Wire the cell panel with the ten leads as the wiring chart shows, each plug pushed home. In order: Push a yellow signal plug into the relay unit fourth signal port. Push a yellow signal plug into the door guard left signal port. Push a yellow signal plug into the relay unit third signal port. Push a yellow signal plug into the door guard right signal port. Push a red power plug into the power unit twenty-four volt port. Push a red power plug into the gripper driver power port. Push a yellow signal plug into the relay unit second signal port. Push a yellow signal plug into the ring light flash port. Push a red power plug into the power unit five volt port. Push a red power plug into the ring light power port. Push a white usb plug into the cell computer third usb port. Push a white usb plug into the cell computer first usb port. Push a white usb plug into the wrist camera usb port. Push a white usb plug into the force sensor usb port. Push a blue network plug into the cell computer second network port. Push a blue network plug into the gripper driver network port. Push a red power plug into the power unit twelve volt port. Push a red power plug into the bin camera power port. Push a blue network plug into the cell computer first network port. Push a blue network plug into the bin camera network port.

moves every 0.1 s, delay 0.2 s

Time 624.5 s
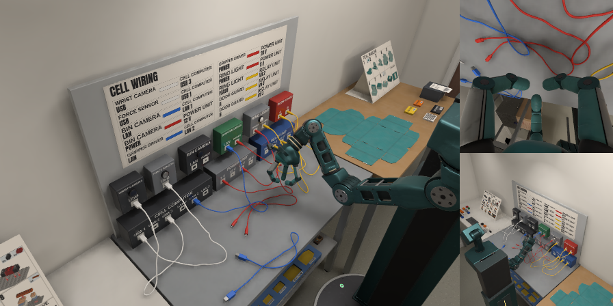C538 R550716478487596474594520526024t500479637i518510637m482510636e607706459

R457511464495469519500
R461524472496473518500
R466535480497478516500
R474539484498485512500
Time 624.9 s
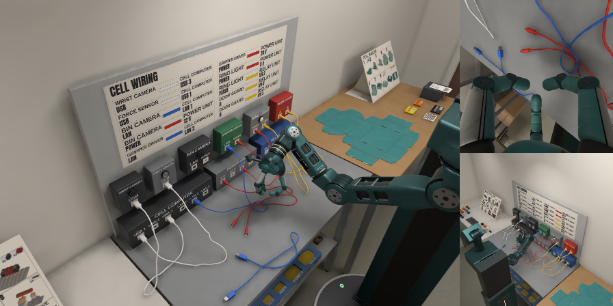C538 R531717460480589459564544563024t500479637i518510637m482510636e598702455

R482538485499492508500
R490529488500497504500
R496518493
R499508497501500500500
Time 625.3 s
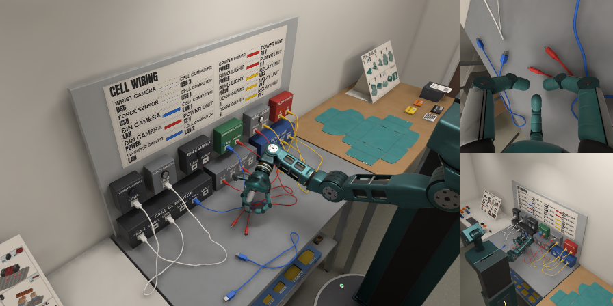C538 R519732452475583450539556573024t500479637i518510637m482510636e593697453

hold
hold
R497504494
R495507488
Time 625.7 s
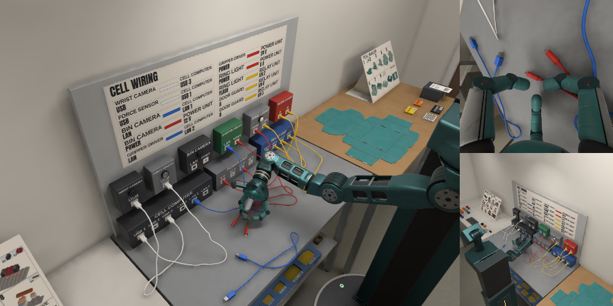C538 R518737450475583450537556574024t500479637i518510637m482510636e592697452

R494511484500501500500
R493513483
R494514487
R497513493
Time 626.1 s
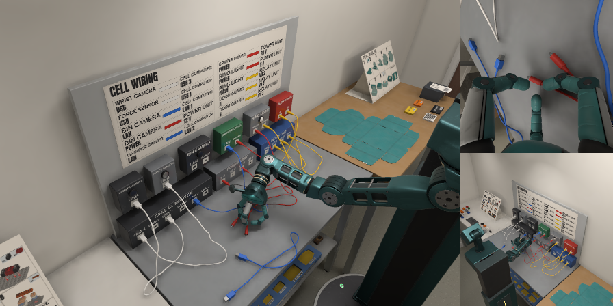C538 R517740445475583450538556574024t500479637i518510637m482510636e592699449

R499510497
R500506500
R500505502
R501505505
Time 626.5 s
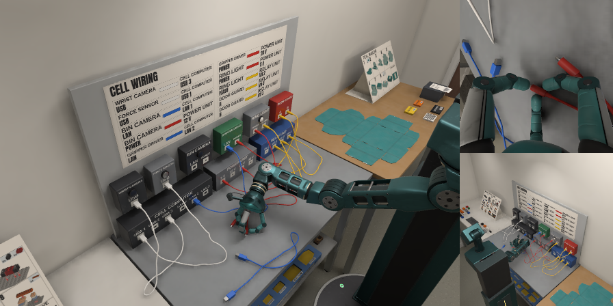C538 R515745441474583451538556574024t500479637i517510636m482510636e591701447

R501505508i501501501
R502505508i502501501m499501501
R502505506i503502501m498501502
R501506503t500503500i499500501m501500502
